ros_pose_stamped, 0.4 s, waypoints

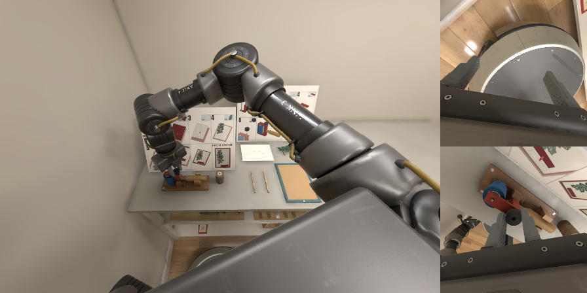R 488 18 933, 0 0 -100, 44 -90 0, 26. L 114 251 378, 12 -23 -97, 36 -90 26, 110. Head -22 49. Camera 123 -29 1445, 61 -25 -75, -37 -93 0
right_pose: {position: {x: 0.4884, y: 0.0178, z: 0.9327}, orientation: {x: -0.974, y: -0.227, z: 0.001, w: 0.000}}
right_gripper: {position: 0.0259}
left_pose: {position: {x: 0.1140, y: 0.2505, z: 0.3781}, orientation: {x: 0.973, y: 0.192, z: 0.035, w: 0.125}}
left_gripper: {position: 0.1100}
head: {pan: -0.381, tilt: 0.849}

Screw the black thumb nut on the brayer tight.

right_pose: {position: {x: 0.4877, y: 0.0178, z: 0.9331}, orientation: {x: -0.970, y: 0.243, z: 0.000, w: 0.003}}
right_gripper: {position: 0.0181}
left_pose: {position: {x: 0.1145, y: 0.2503, z: 0.3781}, orientation: {x: 0.973, y: 0.191, z: 0.035, w: 0.125}}
